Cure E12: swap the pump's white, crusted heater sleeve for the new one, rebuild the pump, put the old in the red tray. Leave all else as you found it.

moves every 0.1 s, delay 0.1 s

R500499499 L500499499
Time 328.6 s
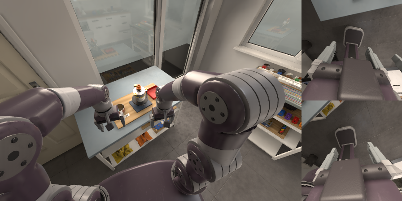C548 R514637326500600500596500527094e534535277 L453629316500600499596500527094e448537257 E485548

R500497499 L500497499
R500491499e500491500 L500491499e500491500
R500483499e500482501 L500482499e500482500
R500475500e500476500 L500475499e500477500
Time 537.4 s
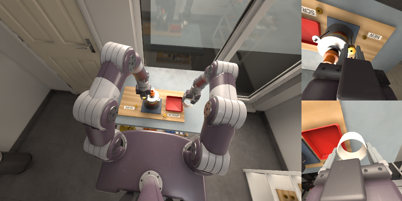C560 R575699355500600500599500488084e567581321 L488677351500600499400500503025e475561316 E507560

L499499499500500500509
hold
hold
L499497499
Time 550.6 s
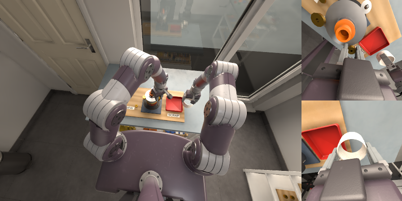C560 R575699356500600500599500488084e567581321 L513676348500600500591500541025e489564312 E507560

L499499499501561500500
L499499499501561501500
L499499499501561501500
L499499499501561501500
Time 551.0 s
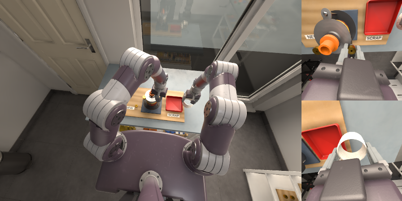C560 R575699355500600500599500488084e567581321 L513677348500600500590500456025e489564312 E507560

L499499499501561501500
L499499499501561501500
L499499499501561501500
L499499500501561500500
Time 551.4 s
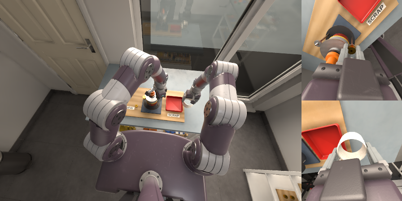C560 R575699355500600500599500488084e567581321 L513677348500600499525499403025e489564313 E507560

L499499500501561500500
L499499500502561500500
L499499500502561500500
L499499500502561500500
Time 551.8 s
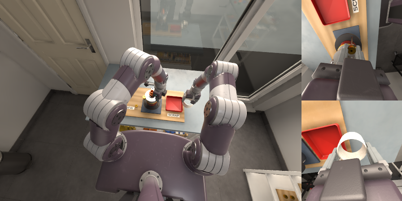C560 R575699356500600500599500488084e567581321 L513677348500600499442499419025e489564313 E507560

L499499500501561500500
L499499500501561500500
L499499500501562500500
L499499500501557500500
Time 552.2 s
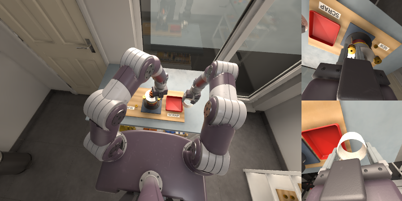C560 R575699356500600500599500488084e567581321 L513677348499600499400499493025e489564313 E507560

L499499500501537500500
hold
hold
hold
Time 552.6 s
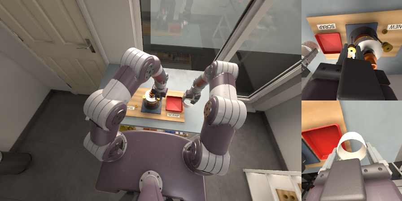C560 R575699356500600500599500488084e567581321 L513677348499600499407500536025e489564313 E507560

L499499500501500499510
L499499500501500499508
hold
hold
L499499498500486500500
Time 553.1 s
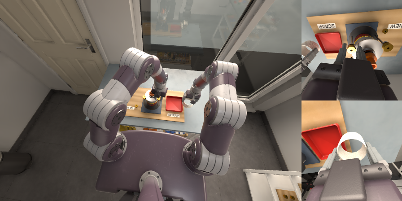C560 R575699356500600500599500488084e567581321 L513677348500600500407500536033e489564313 E507560

L499499498500463500500
L499499499500446500500
L499500499500439500500
L499500499500438499500
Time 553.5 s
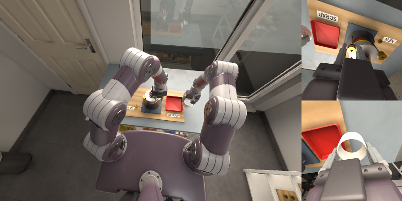C560 R575699356500600500599500488084e567581321 L513677348500600500400500493033e489564313 E507560

L499499499500438499500
L499499499499438499500
L499499499499438500500
L499499499499438500500
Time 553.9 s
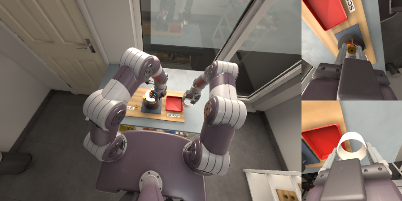C560 R575699356500600500599500488084e567581321 L513677348500600500443500418033e489564313 E507560

L499499499500438500500
L499499499500438499500
L499499498500438499500
L499499499499438499500
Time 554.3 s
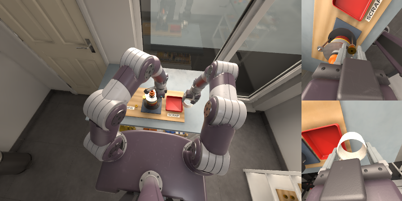C560 R575699356500600500599500488084e567581321 L513677348500600500527500404033e489564313 E507560

L499499499499438499500
L499499499500438500500
L499499499500438500500
L499499499500438499500
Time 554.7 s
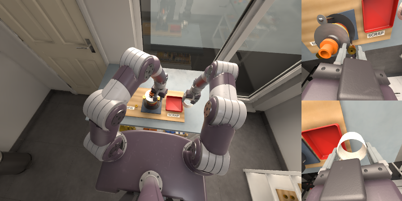C560 R575699356500600500599500488084e567581321 L513677348500600500592500460033e489564312 E507560

L499499499500439499500
L499499499499439499500
L499499499499438499500
L499500499500438500500
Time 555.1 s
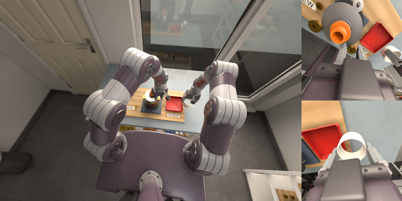C560 R575699356500600500599500488084e567581321 L513677348500600500589500546033e489564313 E507560

L499500499500438500500
L499499499500438499500
L499499499500438499500
L499499498500438499500
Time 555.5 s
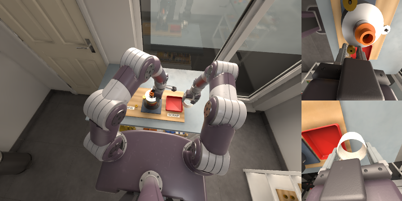C560 R575699356500600500599500488084e567581321 L513677348500600500520500598033e489564313 E507560

L499499499500438500500
L499499499500452500467
L499499499500475500500
hold
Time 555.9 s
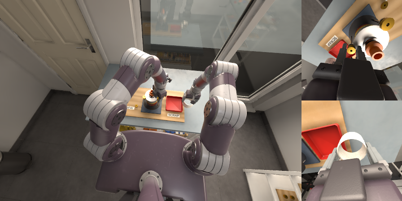C560 R575699356500600500599500488084e567581321 L513677348499600500442500582025e489564313 E507560

hold
L499499499500514500500
L499499499500537500500
L499499499500555500500
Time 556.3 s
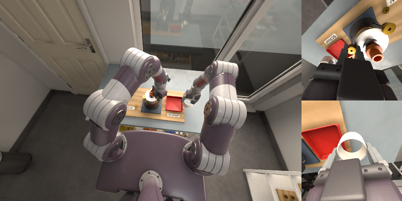C560 R575699356500600500599500488084e567581321 L513677348499600500442500582025e489564313 E507560

L499499499501561500500
L499499500501562500500
L499499500501562500500
L499499500501562500500
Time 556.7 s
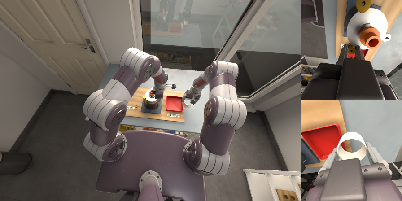C560 R575699356500600500599500488084e567581321 L513677348500600500520500598025e489564313 E507560

L499499500501562500500
L499499500501562500500
L499499500502562500500
L499499500502562500500
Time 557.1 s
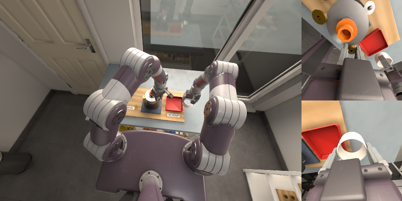C560 R575699356500600500599500488084e567581321 L513677348500600499589501546025e489564313 E507560

L499499500501562500500
L499499500501562500500
L499499500501562500500
L499499500501562500500
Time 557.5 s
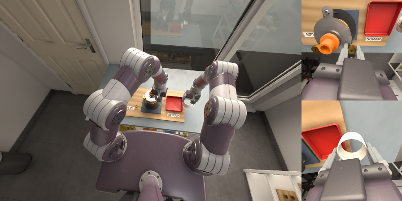C560 R575699356500600500599500488084e567581321 L513677348500600500592500460025e489564313 E507560

L499499500501562500500
L499499500501562500500
L499499500501562500500
L499499500502561500500
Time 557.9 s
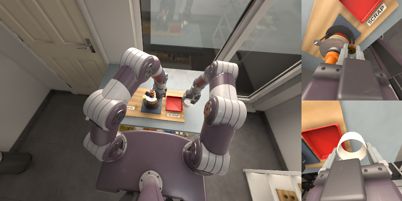C560 R575699356500600500599500488084e567581321 L513677348500600499527499404025e489564313 E507560

L499499500502562500500
L499499500502562500500
L499499500502562500500
L499499500502562500500
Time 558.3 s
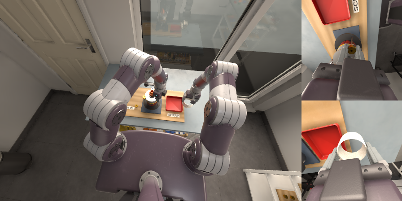C560 R575699356500600500599500488084e567581321 L513677348500600499443499418025e489564313 E507560

L499499500501562500500
L499499499501562500500
L499499499501562500500
L499499499501548500500
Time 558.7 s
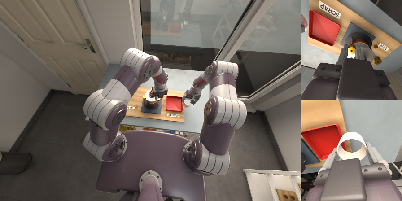C560 R575699356500600500599500488084e567581321 L513677348499600499400499493025e489564313 E507560

L499499499501525500500
hold
hold
hold
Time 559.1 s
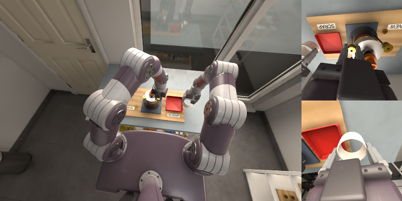C560 R575699356500600500599500488084e567581321 L513677348500600500407500536025e489564313 E507560

L499499499500500500510
L499499499500500500508
hold
hold
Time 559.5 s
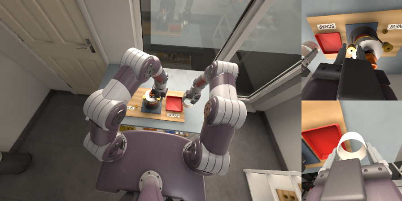C560 R575699356500600500599500488084e567581321 L513677348500600499407500536033e489564313 E507560

L499499499500487499500
L499499499500463499500
L499499499500445500500
L499500499500439500500
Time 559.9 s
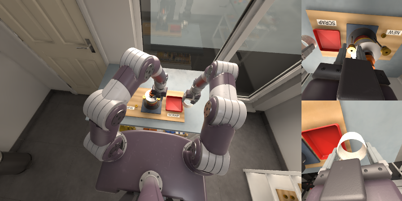C560 R575699356500600500599500488084e567581321 L513677348500600500401500514033e489564313 E507560

L499500499500438500500
L499499499500438499500
L499499499500438499500
L499499499499438499500
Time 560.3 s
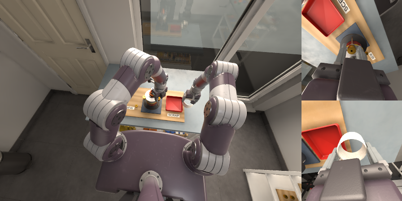C560 R575699356500600500599500488084e567581321 L513677348500600500426500433033e489564313 E507560

L499499499499438500500
L499499499499438500500
L499499499500438500500
L499499499500438499500
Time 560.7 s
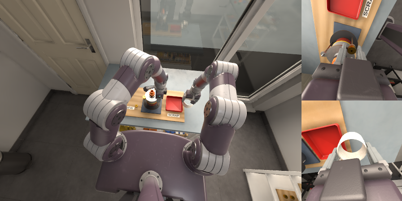C560 R575699356500600500599500488084e567581321 L513677348500600500505500400033e489564313 E507560

L499499499500439499500
L499499499499438499500
L499499499499438499500
L499499499500438500500
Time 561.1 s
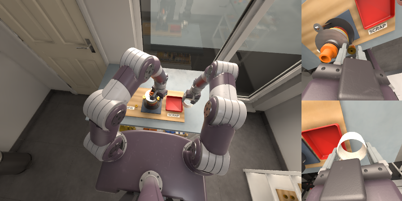C560 R575699356500600500599500488084e567581321 L513677348500600500581500441033e489564313 E507560

L499499499500438500500
L499499499500438499500
L499499499500438499500
L499499499499438499500
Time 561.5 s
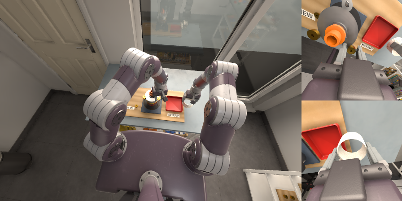C560 R575699356500600500599500488084e567581321 L513677348500600500597500526033e489564313 E507560

L499499499499439499500
L499500499500439500500
L499500499500438500500
L499499499500438499500
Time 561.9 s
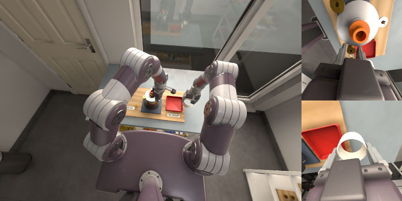C560 R575699356500600500599500488084e567581321 L513677348500600500542500591033e489564313 E507560

L499499499500438499500
L499499498500438500500
L499499498500451500467
L499499499500475500500
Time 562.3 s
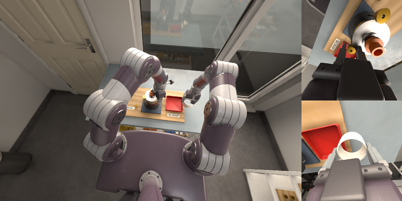C560 R575699356500600500599500488084e567581321 L513677348500600500456500590033e489564313 E507560

hold
hold
L499499499500514500500
L499499499500537500500
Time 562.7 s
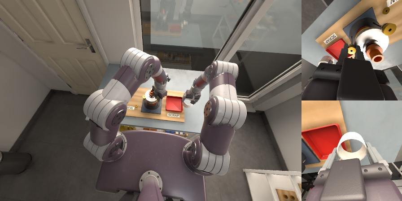C560 R575699356500600500599500488084e567581321 L513677348499600500437500578025e489564313 E507560

L499499499500555500500
L499499499501561500500
L499499499501562500500
L499499500501562500500
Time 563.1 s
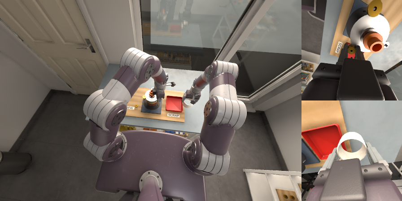C560 R575699356500600500599500488084e567581321 L513677348500600500498500600025e489564313 E507560

L499499500501562500500
L499499500501561500500
L499499500501562500500
L499499500502562500500
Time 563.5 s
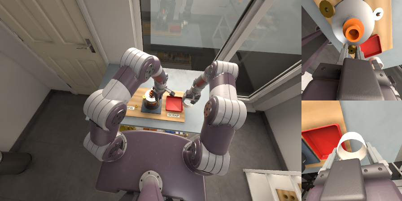C560 R575699356500600500599500488084e567581321 L513677348500600499576501565025e489564313 E507560

L499499500502562500500
L499499500501562500500
L499499500501562500500
L499499500501562500500
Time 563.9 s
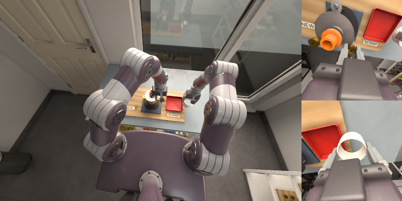C560 R575699356500600500599500488084e567581321 L513677348500600500598500481025e489564313 E507560

L499499500501561500500
L499499500501562500500
L499499500501562500500
L499499500501562500500
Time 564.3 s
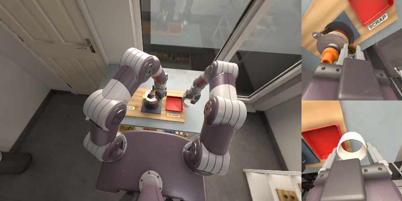C560 R575699356500600500599500488084e567581321 L513677348500600499548499412025e489564313 E507560

L499499500501562500500
L499499500502562500500
L499499500502562500500
L499499499502562500500
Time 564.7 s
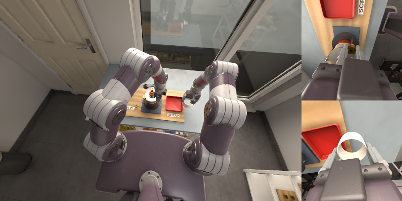C560 R575699356500600500599500488084e567581321 L513677348500600499462499407025e489564313 E507560

L499499499502562500500
L499499499501562500500
L499499499501562500500
L499499499501562500500
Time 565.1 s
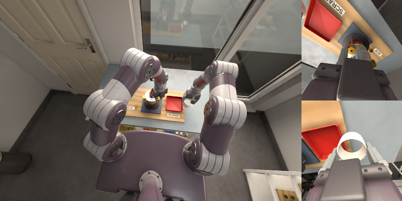C560 R575699356500600500599500488084e567581321 L513677348500600499404499471025e489564313 E507560

L499499499501549500500
L499499499501525500500
hold
hold
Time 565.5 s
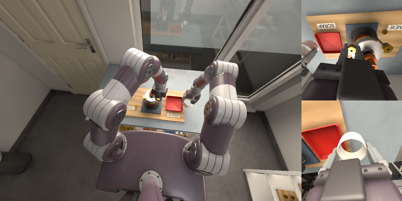C560 R575699356500600500599500488084e567581321 L513677348500600500407500536025e489564313 E507560

L499499499500500500510
L499499499500500500508
hold
hold
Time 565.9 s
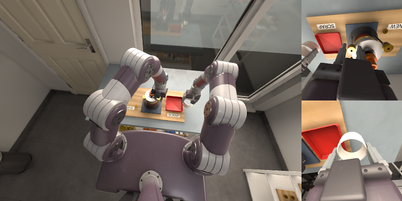C560 R575699356500600500599500488084e567581321 L513677348500600500407500536033e489564313 E507560

L499499499500496500500
L499499499500475500500
L499499499500453499500
L499500499500441499500
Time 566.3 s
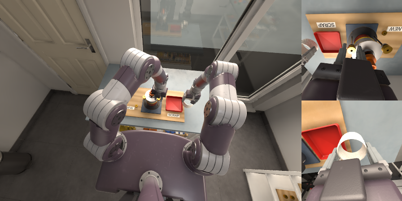C560 R575699356500600500599500488084e567581321 L513677348499600500403500523033e489564313 E507560

L499500499500438499500
L499499499499438500500
L499499499499438500500
L499499499500438500500
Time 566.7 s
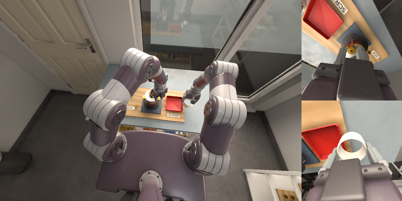C560 R575699356500600500599500488084e567581321 L513677348500600500419500441033e489564313 E507560

L499499499500438499500
L499499499500438499500
L499499499499438500500
L499499499499439500500
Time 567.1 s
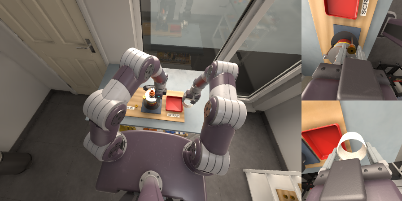C560 R575699356500600500599500488084e567581321 L513677348500600500495500400033e489564313 E507560

L499499499500438499500
L499499499500438499500
L499499499500438499500
L499499499500438500500
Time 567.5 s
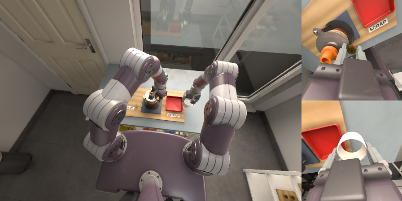C560 R575699356500600500599500488084e567581321 L513677348500600500574500432033e489564313 E507560

L499499499499438500500
L499499499499438499500
L499500499500439499500
L499499499500439499500
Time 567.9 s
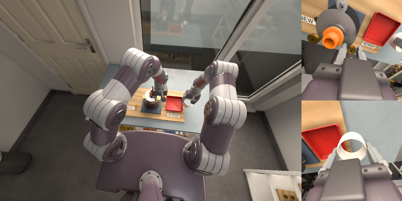C560 R575699356500600500599500488084e567581321 L513677348500600500599500515033e489564313 E507560

L499499499500438499500
L499499499500438500500
L499499498500438500500
L499499499500438499500
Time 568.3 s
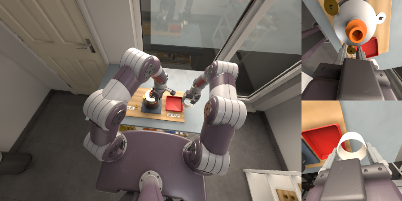C560 R575699356500600500599500488084e567581321 L513677348500600500551500586033e489564313 E507560

L499499499500438499500
L499499499500438499500
L499499499500442499467
L499499499500463500500
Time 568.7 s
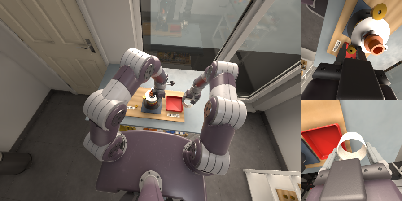C560 R575699356500600500599500488084e567581321 L513677348500600500466500594033e489564313 E507560

L499499499500486500500
hold
L499499499500504500500
L499500499500525500500
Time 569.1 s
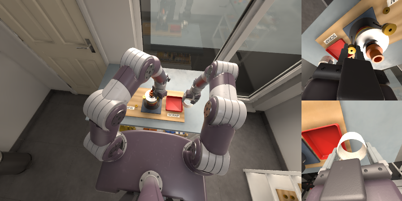C560 R575699356500600500599500488084e567581321 L513677348500600500437500578024e489564313 E507560

L499500499500547500500
L499500499500559500500
L499500499501561501500
L499500499501562501500
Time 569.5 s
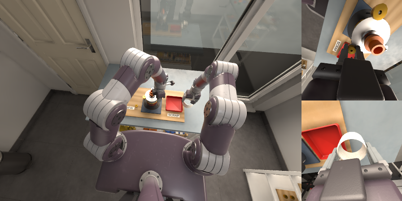C560 R575699356500600500599500488084e567581321 L513677348500600500487500599024e489564313 E507560

L499500500501561500500
L499500500501562500500
L499500500501562500500
L499500500501562500500
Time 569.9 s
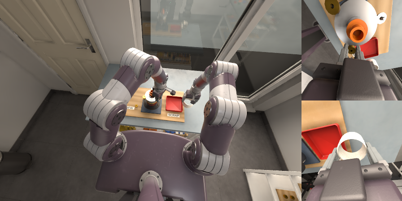C560 R575699356500600500599500488084e567581321 L513677348500600500568500573024e489564313 E507560

L499500500501561500500
L499500500501562500500
L499500500502562500500
L499500500502562500500
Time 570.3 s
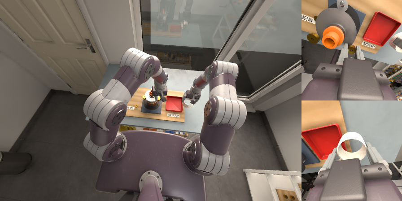C560 R575699356500600500599500488084e567581321 L513677348500600499600500494024e489564313 E507560

L499500500501561500500
L499500500501561500500
L499500500501562500500
L499500500501562501500
